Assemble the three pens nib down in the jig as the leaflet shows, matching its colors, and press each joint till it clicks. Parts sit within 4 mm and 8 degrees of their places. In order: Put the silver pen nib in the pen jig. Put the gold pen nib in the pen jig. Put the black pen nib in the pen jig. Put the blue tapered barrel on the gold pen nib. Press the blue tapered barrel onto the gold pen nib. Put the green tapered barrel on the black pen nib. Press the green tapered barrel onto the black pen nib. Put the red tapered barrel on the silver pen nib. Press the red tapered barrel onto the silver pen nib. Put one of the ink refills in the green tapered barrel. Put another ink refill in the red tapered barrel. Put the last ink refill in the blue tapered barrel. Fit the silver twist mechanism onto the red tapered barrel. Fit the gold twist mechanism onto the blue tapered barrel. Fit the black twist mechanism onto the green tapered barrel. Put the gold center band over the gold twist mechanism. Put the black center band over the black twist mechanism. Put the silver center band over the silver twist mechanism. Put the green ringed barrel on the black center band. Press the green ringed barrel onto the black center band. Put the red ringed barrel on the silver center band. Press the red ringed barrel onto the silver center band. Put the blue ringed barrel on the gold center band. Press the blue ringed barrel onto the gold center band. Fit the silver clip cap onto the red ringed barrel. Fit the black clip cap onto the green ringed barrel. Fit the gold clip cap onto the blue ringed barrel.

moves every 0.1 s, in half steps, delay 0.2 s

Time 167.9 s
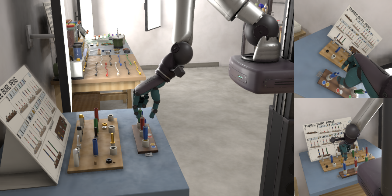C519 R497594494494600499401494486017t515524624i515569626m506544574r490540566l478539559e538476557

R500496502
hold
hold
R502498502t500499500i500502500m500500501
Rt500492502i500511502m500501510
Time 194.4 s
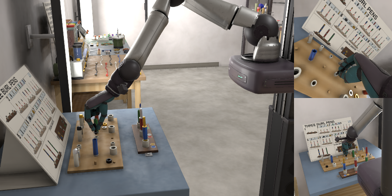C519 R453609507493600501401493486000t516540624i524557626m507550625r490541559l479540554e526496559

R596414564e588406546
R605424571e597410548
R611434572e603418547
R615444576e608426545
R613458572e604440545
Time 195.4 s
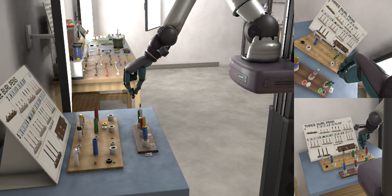C519 R488585530492600501401492486000t516540624i524557626m507550625r490541559l479541554e560468576

R508508503
hold
Ri499495498m500499500r500501499
hold
R502498500
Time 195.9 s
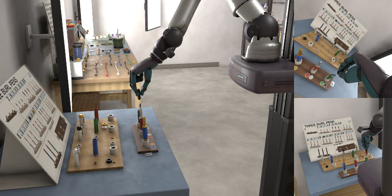C519 R492587533493600501401493486000t516540624i524557626m507550625r490541559l479541554e562470580

hold
hold
R504506502
R506512501
R506518501
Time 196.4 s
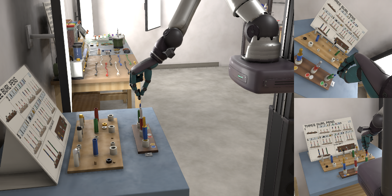C519 R492587533493600501401493486000t516540624i524556625m507550625r490542559l479541554e562470580

R506518501
R504518502
R504518500
R502520500
R502522500
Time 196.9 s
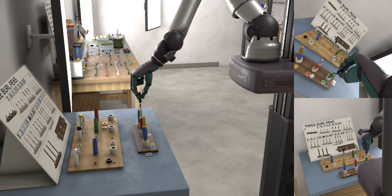C519 R492590533493600501401493486000t516540624i524556625m507550625r490542559l479541554e560473583

R500526500
R500530500
R500532500
R500532500502500498500e479536516
R500530500e481532512
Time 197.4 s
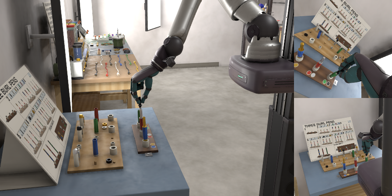C519 R492596533493600501401493486000t516540624i524556625m507550625r490542559l479541554e557478586

R502528498
R502526498
R504522498
R502518500
hold
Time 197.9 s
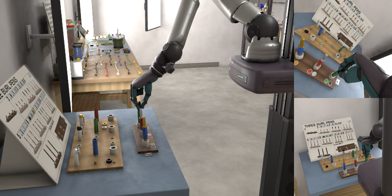C519 R492601533494600501401494486000t515541624i524556625m507549625r490542559l479541554e553484588

hold
Rt502506498i499496499m500502502
hold
hold
hold
R504506500500500498500t501503499i499498499m500502501
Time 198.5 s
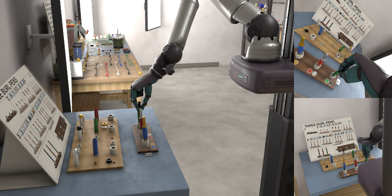C519 R492602533494600501401494486000t515541624i524556626m506547624r490542559l479541554e553486589

Rt500499500i500499500m500500499
Rt500498500i500502500m500502500
Rt500496500i500504500m500505500
R502504500t500489500i500512500m500517502r500500502l500500501
Rt501481500i500516499m500519501r500500503l500500503
Rt500487500i500516499m500526502r500500504
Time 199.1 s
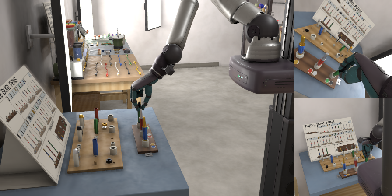C519 R492602533494600501401494486000t514540624i524557626m506547623r490542559l479541554e552486588

Ri499512499m500523502
Ri499499500m501522503r500500502l500500502
Rt500501501i500494501m501501502r500500502
Ri500493501m500493501
Rm500490501r500500502
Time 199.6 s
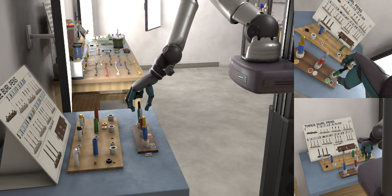C519 R492603533495600501401495486038t515524624i524576624m506578624r490541563l478541557e552486588

Rr500499501l500499501
Rr500499501
R502494500r500499501
R502484500l501500501
R502466500l501500501
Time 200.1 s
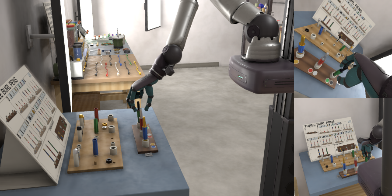C519 R492603533495600501401495486030t515525625i524569625m506570626r490541565l478540558e552486589

R502444500
R502434500
R502440498e533438467
R502456498
hold
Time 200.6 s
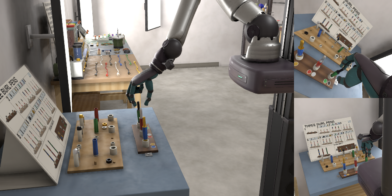C519 R492596533494600501401495486030t515525625i524569625m506569626r490540566l479540560e556478585

hold
hold
hold
hold
Rt500499500i500502501m500499499
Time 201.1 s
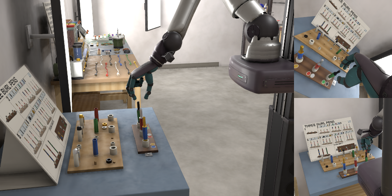C519 R492591532495600501401495486030t515525625i524569625m506569626r490540566l479540560e559473582

Rt500491501i499511502m499491494
Rt500478501i496523501m499478478
Rt501470499i493530498m499478463
Rt500472497i493524496m499486460
Rt500481497i494515497
Ri497506498m501498487
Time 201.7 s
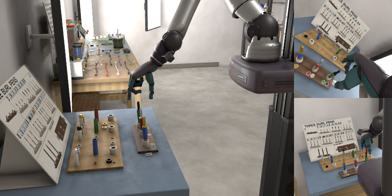C519 R492591532495600501401495486055t515501626i520596626m505546596r490540566l479540560e559473582

Rm501499494
hold
R502498500t501502501i500497501
R498492502t500512502i499482498
R494482503500496500500i500482497
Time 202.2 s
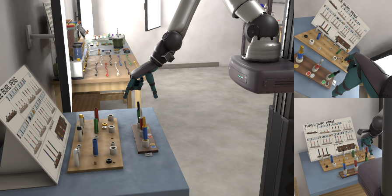C519 R492591532495600501401495486073t515487623i515605624m506544575r490540566l479540560e559473582

R472484506500488500500t500514501i500485493
R445494509500480498500t500508500i501487485
R417516513500470498500i501489487
R399536517500462496500t500501497i501490491
R393556518500454496500t500505493i501492497
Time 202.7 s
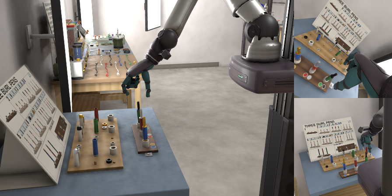C519 R487589534495600501402495479043t515504626i515579613m506544574r490540566l479540560e559471579

R395568519500452496500t501511485
R399578519502450496500t501511484
R403588519502450496500t501510488i500499500
R417596515502454496500t501509494e414606478
R435598512500460498500t500504499i500499500e426608484
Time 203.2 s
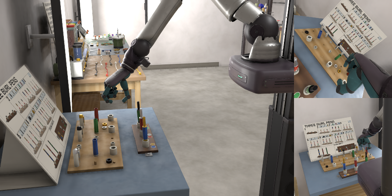C519 R466601537498600500413498451027t516515610i517569607m506544574r490540566l479540560e544480573

R459584508500470498500t500503499i501494498m500500498r500500499l500500499e447592493
R478562504500482500500t500502500i500500501m500499500r500500501l500499500e466568499
R492538501t500502499i500499500r499500500
R498522500t500501500i499503501m500500501r500500501
Rt501502500
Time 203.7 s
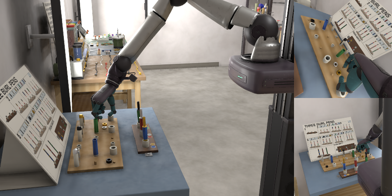C519 R455618539501600500426500432018t517523606i517567607m506543574r490540566l479539559e530498570

hold
Rt500501500
R502498500
hold
Rr500500499
hold
R502506500
R502518500
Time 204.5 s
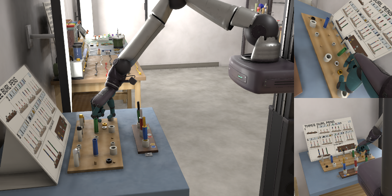C519 R455620539500600500427500432017t517525606i517569608m506544574r490540566l478539560e529501570

R502528500
R502530500
R504524500
R504514502
hold
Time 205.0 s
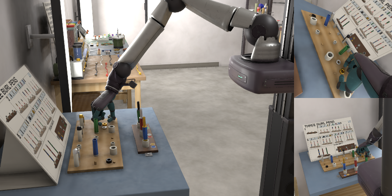C519 R455624539500600500427500432017t517525606i517569608m506544574r490540566l478539560e528504571

hold
R502500500
hold
Rt500502500i500498500
Rt501505500i501495500
hold
Ri500495500
Rt500502500i500495500
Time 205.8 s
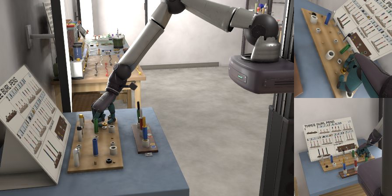C519 R455625539500600500427500432016t517525606i517568607m506544574r490540566l478539560e528505572

hold
Rt499497500i500495500
Rt500499500i500499500
Rt500502499i500498499m500500498r500500499l500501499
Rt501504498i501498498m500500497r500500497l501500497
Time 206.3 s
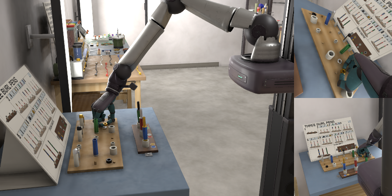C519 R455625539500600500427500432008t517529607i518561608m506544574r490540566l478539560e528505572

Rt501505498i501497498m500500497l501501497
Rt500503499i500496499m500500497r500500497
Rt500501500i500497499m500500497r500500497l501500498
Ri500498500m500500497l500500498
Rm500500497r500501498l500501498
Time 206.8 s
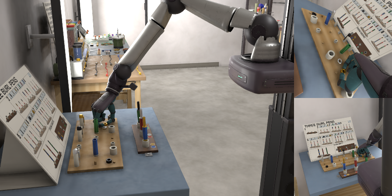C519 R455625539500600500427500432006t518531606i518560607m506544571r490540563l479540557e528505572

Ri500497499m500500499
hold
hold
R502494500
R502484500
R504468498
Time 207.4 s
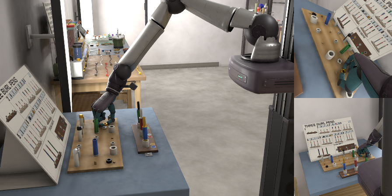C519 R455625539500600500427500432006t518531606i518560608m506544568r490541560l479541554e528505572

R505452493500504500500
R520434478500510500500
R537416461500518500500
R557410439500526500500
R572410425500532500500
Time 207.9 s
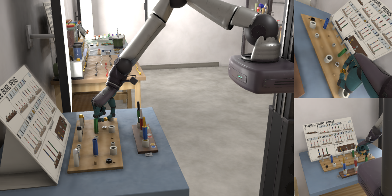C519 R456617537500600500425500434006t518531606i518560608m506544568r490541560l479541554e530500571

R583418412500536500500
R590424406500540500500t499501499i501496498
R594432401500540498500t499502499i501495498m500500499
R597438399500542498500r500501499e536432455
R597444399500540498500t500503499m500501498r500501498l500500499
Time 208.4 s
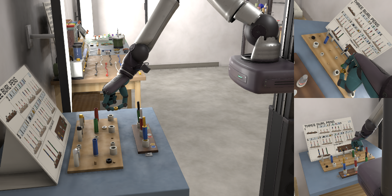C519 R468602524500600500413500450006t518531606i518560608m506544568r490541560l479541554e539481566

R599450397500538500500
R596462403502534500500m500501498r499501498l500501498
R588476410502528500500
R570492430500522500500
R548506454500514500500
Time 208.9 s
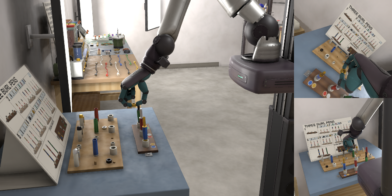C519 R488591501500600499403500478006t517532607i518560608m506545565r490542558l478541553e544469557

R528510475
R513510489500504498500t500501499i501496498
Rm500499501r500500501l500499501
Rm500499502r500499502l501499502
hold
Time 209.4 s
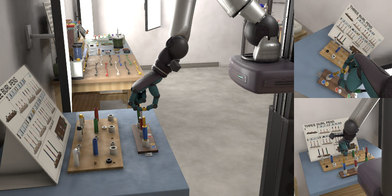C519 R496592494500600500401500486006t517532607i518560608m506545565r490542558l478542552e542469550

Rm500500502
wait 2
R500506500
R498514496e482520504
R496522496e476526502
R498526496502500500500e474528502
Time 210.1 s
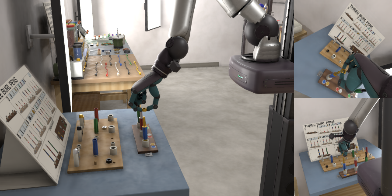C519 R496592493501600500401501486006t517532607i519560608m506544567r490541560l479541554e542469549

R498524498
R502520500
R502516502
R502516502
R504520504
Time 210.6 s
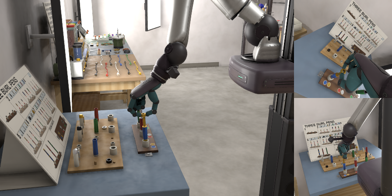C519 R495597492501600500401501486006t517532607i519560608m506544567r490541560l479541554e538474550

R506526501498500502500
R506530503t500502499i500498500r500500501l500500501
R506532503
R507530505
R504524504t500501500
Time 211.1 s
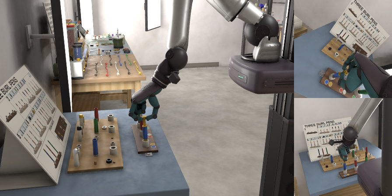C519 R495601492500600500401500486004t518533606i519557607m506544567r490541560l479541554e534478550

Rt500501500i500499500
R504516502
R504514502t499502500i500499500
Rt499502499i500498499r500500499l500500499
Rt499503499m500499504
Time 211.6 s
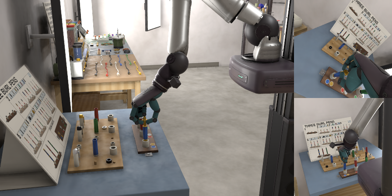C519 R496604493500600500401500486002t519534606i519556607m507545563r490541561l478540555e532481551

Rm500499503r500501498l500500498
Rt499502499m500500502
R504506502t500501500i500499500m500500502r500500501l501500500
R504498502t500499500i500502500m500500502l500500501
R504484502t499496500i499504500
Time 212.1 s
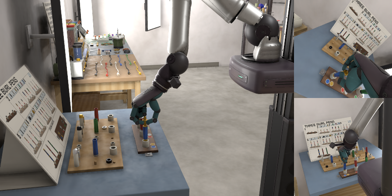C519 R496604493500600500401500486002t519534606i519555606m507545562r490542559l478540553e532481551

R502472502t499494500i499506500
R502464502t498492499i499512501m500498504r500500502l501499502
R504462502t498492500i499510501m500499507l501498503e522470504
R504472502t498497501i499507501m500499507r500500502e516480505
Rm500500506r500500502l501499502e508490503
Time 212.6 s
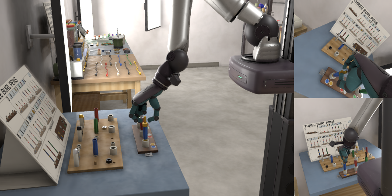C519 R496601493500600500401500486011t519528606i518562607m507545565r490542561l478540555e535478550

R500492502m500500504r500500502l500500502
Rr500500502
hold
Rr500499501l500501501
Rr500499501
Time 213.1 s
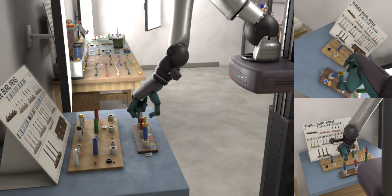C519 R496598493500600500401500486017t517525607i517569608m507544573r490541564l479539558e537475551

hold
R502496500
R500488500r500500501
R496478496498496500500
R480474482498488500500
R461480463498480500500
R437498441498468498500
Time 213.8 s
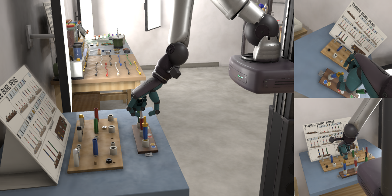C519 R496597493500600500401500486017t517525607i517569608m507544574r490540566l478539559e538474551

R421518427496460498500
R415538421496452498500
R417552423494450499500e444566455
R421564427494448499500e445572441
R426576430494450499500e447574420
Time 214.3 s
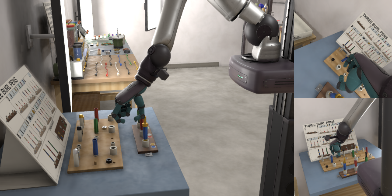C519 R482598480502600498407501462017t517525607i517569608m507544574r490540566l478539559e534477545

R437586441494454499500
R452588454496460500500
R469576473496472500500
R485556487498484500500
R494534497
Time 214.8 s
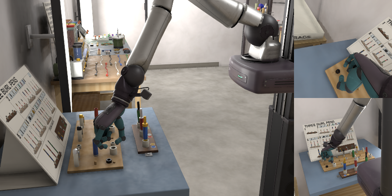C519 R470612469505600496422501437017t517525607i517569608m507544574r490540566l478539559e524490530

hold
hold
hold
hold
hold
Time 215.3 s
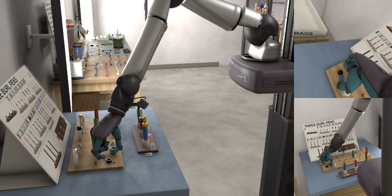C519 R468620467505600495427500432017t517525607i517569608m507544574r490540566l478539559e521498529

hold
hold
R502498504
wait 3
R502510504
R502522504
R500530504
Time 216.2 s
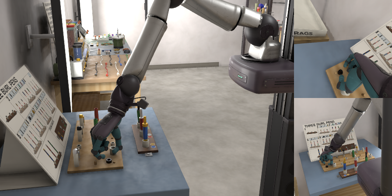C519 R468620467505600495427500432017t517525607i517569608m507544574r490540566l478539559e521498529

R500530502
R502520502
R502512502
hold
hold
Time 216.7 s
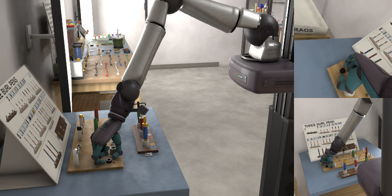C519 R468625467505600495427500432017t517525607i517569608m507544574r490540566l478539559e519503531

Rt500500499
hold
Rt501505499i501495500
R502498502t500505500
hold
R502498502i500495500
Rt500501500i500495500
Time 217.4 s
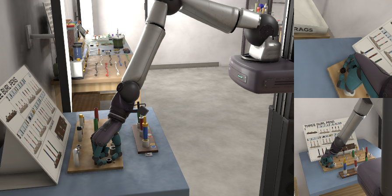C519 R467625467505600495427500432011t517529606i518564608m507544574r490540566l478539559e519504532

Rt500502500
Rt500499500i500499500
Rt500501499i500498499m500500499r500500498l501500499
Rt501502498i501497498m500500497r500500497l501500497
Rt501504498i501496498
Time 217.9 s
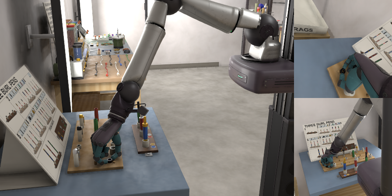C519 R467625467505600495427500432008t517530606i518561608m507544574r490540566l478539559e519504532

Rt500502499i500498499m500500497r500500497
Rt500501500m500500497r500500497l500500498
Rm500500497
Rr500501498l500501498
hold
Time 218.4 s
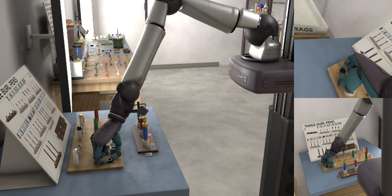C519 R467625467505600495427500432006t518531606i518560607m507544569r490540562l479540556e519504532

hold
R502490502
R502480502
R502460502500502500500
R503440506500506500500
R507412515500510500500
